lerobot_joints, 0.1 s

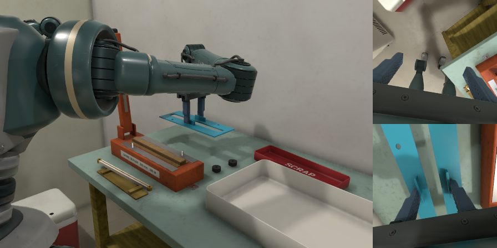R joints 72 59 -70 89 -99 95 -23, 491 -364 114, -1 0 -100, -78 63 0, 54. L joints 87 26 -77 93 88 -102 66, 473 87 192, 0 0 -100, 0 -100 0, 110. Torso joints 393. Base. Camera -517 -463 462, 93 11 -34, 12 -99 0
{"right_j1.pos": 72.1, "right_j2.pos": 59.4, "right_j3.pos": -69.8, "right_j4.pos": 89.2, "right_j5.pos": -99.0, "right_j6.pos": 94.8, "right_j7.pos": -23.2, "right_grip.pos": 49, "left_j1.pos": 86.9, "left_j2.pos": 26.0, "left_j3.pos": -76.6, "left_j4.pos": 93.1, "left_j5.pos": 87.8, "left_j6.pos": -102.1, "left_j7.pos": 66.4, "left_grip.pos": 100, "t1.pos": 393.4, "forward.pos": 0.0, "left.pos": 0.0, "turn_left.pos": 0.0}

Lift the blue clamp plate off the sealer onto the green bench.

{"right_j1.pos": 69.1, "right_j2.pos": 57.3, "right_j3.pos": -71.0, "right_j4.pos": 84.6, "right_j5.pos": -101.5, "right_j6.pos": 90.2, "right_j7.pos": -25.6, "right_grip.pos": 41, "left_j1.pos": 86.9, "left_j2.pos": 26.1, "left_j3.pos": -76.6, "left_j4.pos": 93.1, "left_j5.pos": 87.8, "left_j6.pos": -102.1, "left_j7.pos": 66.4, "left_grip.pos": 100, "t1.pos": 393.4, "forward.pos": 0.0, "left.pos": 0.0, "turn_left.pos": 0.0}
